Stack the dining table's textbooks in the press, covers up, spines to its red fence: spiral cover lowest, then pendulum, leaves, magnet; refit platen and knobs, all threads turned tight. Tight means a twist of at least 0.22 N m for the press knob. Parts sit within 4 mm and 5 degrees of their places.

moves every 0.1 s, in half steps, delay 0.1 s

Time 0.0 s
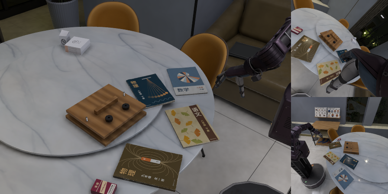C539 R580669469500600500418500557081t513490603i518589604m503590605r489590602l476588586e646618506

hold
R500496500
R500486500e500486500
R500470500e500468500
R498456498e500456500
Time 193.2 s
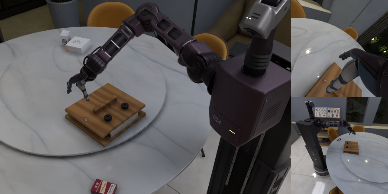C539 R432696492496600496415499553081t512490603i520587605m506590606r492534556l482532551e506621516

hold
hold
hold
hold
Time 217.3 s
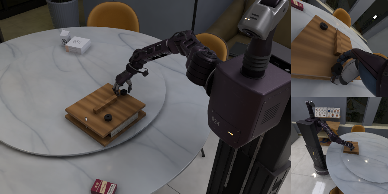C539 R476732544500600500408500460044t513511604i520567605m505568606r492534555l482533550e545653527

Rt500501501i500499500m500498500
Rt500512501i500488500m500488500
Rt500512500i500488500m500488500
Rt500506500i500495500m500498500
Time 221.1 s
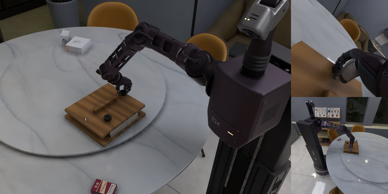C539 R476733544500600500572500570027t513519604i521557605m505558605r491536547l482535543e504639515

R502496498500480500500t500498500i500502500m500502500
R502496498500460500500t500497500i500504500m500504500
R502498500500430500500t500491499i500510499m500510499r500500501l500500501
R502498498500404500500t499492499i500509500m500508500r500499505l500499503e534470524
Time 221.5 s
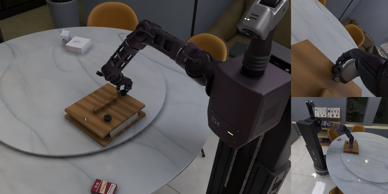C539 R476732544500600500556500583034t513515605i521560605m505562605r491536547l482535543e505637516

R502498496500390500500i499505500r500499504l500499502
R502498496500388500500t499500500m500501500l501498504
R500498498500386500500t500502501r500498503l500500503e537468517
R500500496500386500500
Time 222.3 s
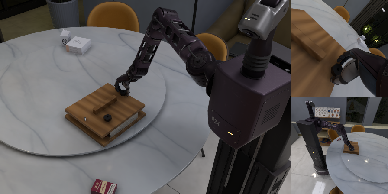C539 R475732544500600500417500556045t513511605i520567605m505568605r491533554l481534549e521627524

R504500500500414500500
R502500500500414500500e619612513
R504504500500412500500l500499501
R502500496500422500500
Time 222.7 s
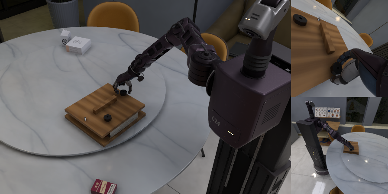C539 R476732544500600500400500496044t513511605i520567605m505568605r491534555l482534550e544641529

R502500496500440500500
R500498496500466500500
R500498498498486500500
hold
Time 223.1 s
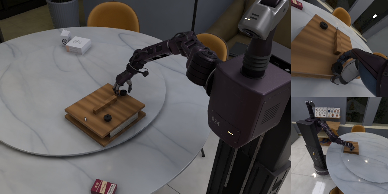C539 R476732544500600500408500461044t513511605i520567605m505568605r491534555l482533550e546654527

R500498498
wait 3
R500500496
hold
hold
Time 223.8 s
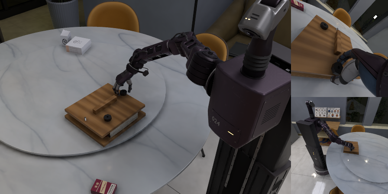C539 R476732544500600500408500460044t513511605i520567605m505568605r491534555l482533550e546655527

Rt500503500i500496500m500497500
R498498496502502500500t500512500i500488500m500488500
Rt500512500i500488500
Rt500503500i500498500m500498500
Rt501515496i499493498m500496498r500500499l500500498
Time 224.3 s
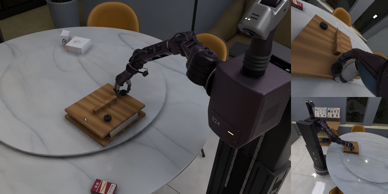C539 R476732544500600500408500461029t512518605i520560606m505560605r491534555l482533550e546654527

R502500498500504500500t503530488i498486495m500488494r500500497l501500498
R502498498500518500500t505538482i498480493m500483492
R500498496500538500500t505536483r500500498l501501498
R498498496500560500500t506537483i497477492m499481493r500500498
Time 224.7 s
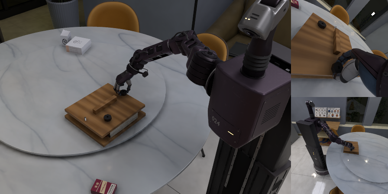C539 R476733544500600500404500474026t512521604i521559605m506559604r492534553l482533548e547652528

R498496496500576500500r500500498l500500498
R496494496500584502500t507537482r500500498l500500498
R496496496500584502500
R496496496500586502500t506535484i496481494m500485494r500500498l500501498e392436476
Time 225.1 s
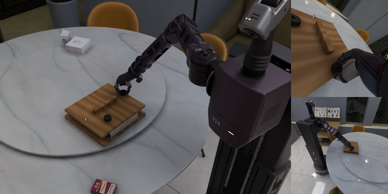C539 R476732544500600500402500522025t511520604i521558605m505558605r492534551l482533546e540637529

R496496498500594500500t506533485i497482494m500487494r500501498
R496498500500604500500t507532487i497483495m500488495l500501498
R498498500502612500500t507531488i498484495r500501498
R498498500502614500500l500501499
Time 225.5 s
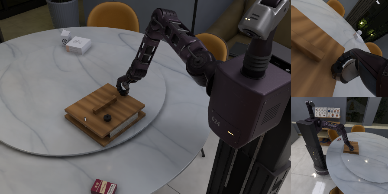C539 R476733544499600500439500580026t512519604i520558605m505557605r492534548l482534544e520628523

R496498500500614498500m499489496r500501499
R496498498500614500500
R496498498500612500500
R496498498500614500500t505533487r500501499
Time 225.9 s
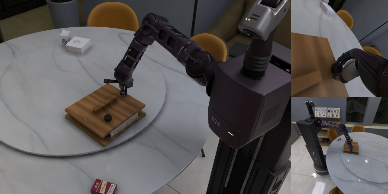C539 R477733544500600501516499599026t513519604i521558605m505557605r492535547l482535543e511632519

R494498498500596502500
R494498496500568502500t505533486i497482494m500488495
R494498496498540502500
hold
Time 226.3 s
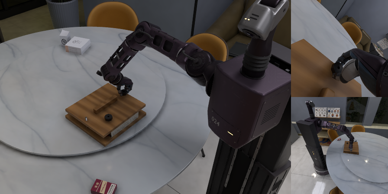C539 R477733544501600500571500570026t512520604i520559605m505558605r492536547l482535543e504639515

Rt506534485i497480493m500485494
hold
Rt506535485
Rt507535484i498479493
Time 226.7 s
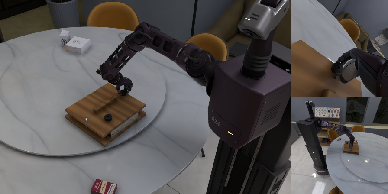C539 R476733544500600500572500569026t512520604i519559605m505558605r492536547l482535543e504639515

hold
Rt504525492i499486496m500490496
Rt501506499i500497499m500497499
R496498500500494502500t500498500i500501500m500501500
R498498500500476502500t500497500i499503500m500503500
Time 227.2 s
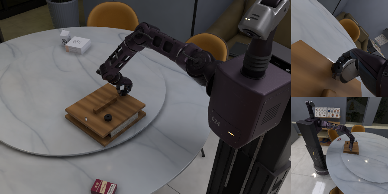C539 R476733543500600500571500570029t512519604i520561605m504559605r492536547l482535543e504639515

R498498500500454500500t500493500i499506500m500506500r500500501l500500501
R498498500500422500500t500490500i500510500m501511500r500499503l500498502
R498498498500400502500t500494500i501505500m501510500r500497504l501497503
R500496496500388502500m501503500r500498505l500499503
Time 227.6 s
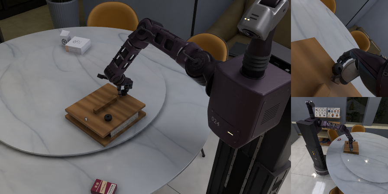C539 R476733544501600500537500593045t512511604i519568606m505568605r492535549l481534544e507636517

R502496496500388502500t500501500m500498500r500499503l500500502e535468520
R500498498500388500500i500499500r500500502l500500502
R500500498500386500500r500500502
R502498498500390500500
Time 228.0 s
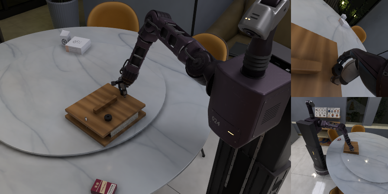C539 R476732544500600500459500591045t512511604i520568606m505568605r492534553l482533547e514629521

R502498496498396500500r500500502l501500501
R502496498498406500500l501500501
R502498498500418500500l500500501
R502498500500422500500r500500501l500500501
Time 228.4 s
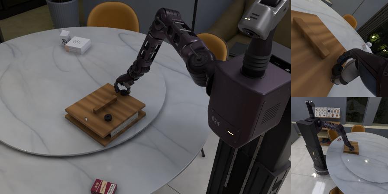C539 R475732543500600500409500542044t512511604i520568606m505568605r492533555l482533549e524628525

R504500500500422500500l500500501e628604519
R506502502500420500500
R502500496498422502500e551612486
R500500496500436502500
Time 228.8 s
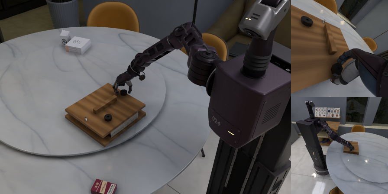C539 R476732544500600500401500487044t512511604i520568606m505568605r492533555l482533550e546646529

R500500496500454500500
R500500496500478500500
R500498498500494500500
R502498498
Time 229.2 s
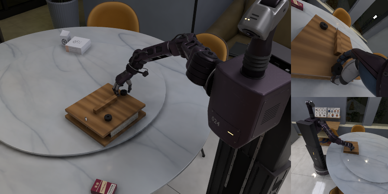C539 R476733544500600500408500460044t512511604i520568606m505568605r492533555l482533550e547656526

hold
Rt500504500i500497500m500497500
Rt500512500i500488500m500488500
Ri500488500m500488500
Rt501503500i500498500m500499500
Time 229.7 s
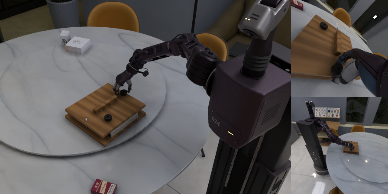C539 R476733544500600500408500460036t512515605i520564606m505563605r492533555l482533550e547656526

Rt501513497i499497499m500497498r500501499l500500499
Rt503529490i498489496m500490495r500500497l500500498
R498498496500502500500t504538483i498482494m499483493l501500498
R498498496500516500500l501500498
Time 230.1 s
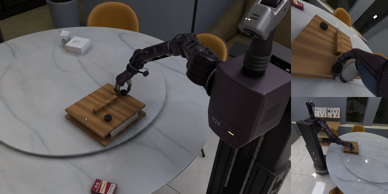C539 R476733544500600500408500461027t513520604i520559605m505559604r492534553l482533548e547656527

R498498496500534500500t504538482i498479493m500481492r500500498l501501498
R496498496500552500500r500500498l500500498e513462507
R496496498502566500500r500500498l500500498
R496496498500574500500i497481493r500500498l500500498
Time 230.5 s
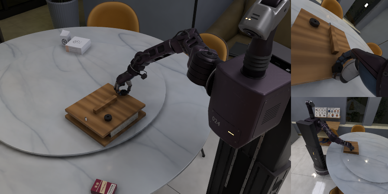C539 R476733544500600500401500487026t512520604i521558605m506559604r492533551l483533546e549652528

R494496496500576502500
R496496496500578502500t506537483i496483494m498482493r500500498e378410479
R496498496500582502500e404452475
R496496500500592500500t507535485i497485495m498484494r499501498l500501499
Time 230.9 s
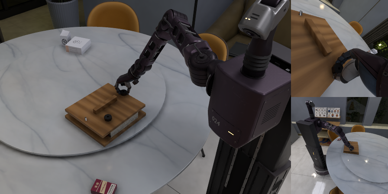C539 R476733543500600499409500540026t510519604i521557605m506559605r492533549l482533544e530631527

R498496502502604500500t507534485i498485495
R498498500502614500500t507534486
R498498500502614500500t506533486i497486495m499485494r500501499l500501499
R498498500500616500500i497486496
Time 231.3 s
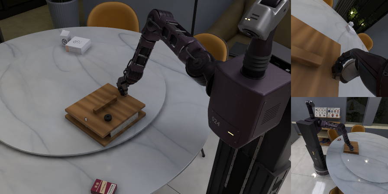C539 R476733544499600500460499592026t512519604i521557605m506559605r491534548l482534543e516628522

R500498498500614500500t506533487r500501499
R498498498500614500500t505535485i497484495m499484494r500501500
R498498498498610500500
R498498496498590500500
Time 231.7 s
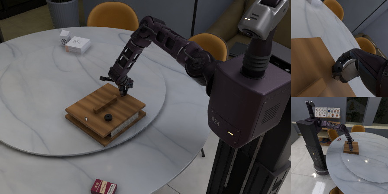C539 R476733544500600500548500588026t514520604i520558605m505559605r492536547l482535543e507636517

R498498494500564500500t504535484i498482494m500483493
R498498494500534502500t504536484
Rt504536483i498481493
hold
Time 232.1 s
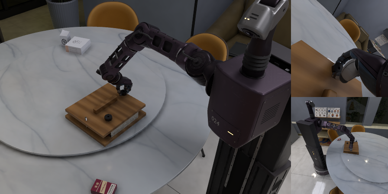C539 R476733544500600500572500569026t514520604i521558605m505559605r492536547l482535543e504639515

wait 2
R500498498500500500500
Rt501521493i498490497m500490496
R500498500t500502500i500499500m500499500
R500498500500490500500t500498500i500502500m500502500
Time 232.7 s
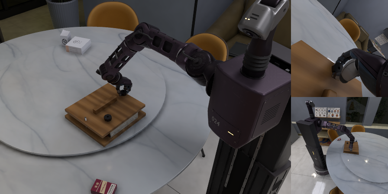C539 R476733543500600500572500569027t514520604i521559605m505559605r492536547l482535543e504639514

R500498498500472500500t500497500i500504500m500504500
R500498498500448500500t500491500i500509500m500509500r500500501l500500501
R502498500502418500500t499491500i500509500m500510500r500500503l500499503
R502498498502398500500t499495500i499504500m500504500r500499503l500498505
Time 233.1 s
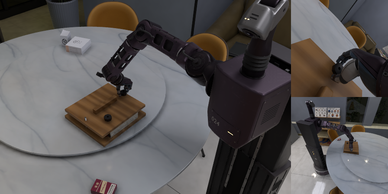C539 R476733544500600500551500586040t513513605i521566605m505566605r492536548l482535543e506637516

R502498496500388500500r500498505l500499503e538462521
R502498498500386500500t500501500r500500503
R502498498500386502500r500500503l500500501
R502498498498388500500r500500502
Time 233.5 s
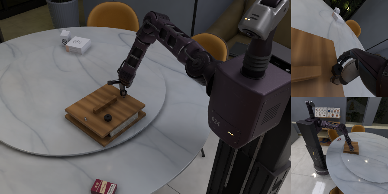C539 R476733544500600501474499597045t513510604i520568605m505568605r492534553l482534547e513630520

R502498496498392500500l500500501e543490519
R502498496500398500500r500500501l500500501
R502498498500410500500r500500501l501499502
R502498500500420500500
